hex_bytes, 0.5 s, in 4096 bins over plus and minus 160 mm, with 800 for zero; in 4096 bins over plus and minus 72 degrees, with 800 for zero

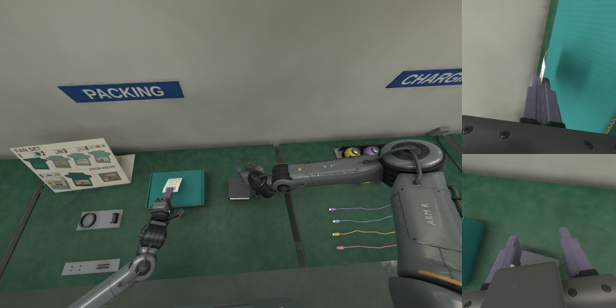R 65 704 266, -27 74 61, 92 0 40, 55. L -280 710 155, -5 48 88, 3 88 -48, 0. Base. Camera 899, 0 90 44, 100 0 0

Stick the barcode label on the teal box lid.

8008008008008008006997C28798348107FA801FD0800800800
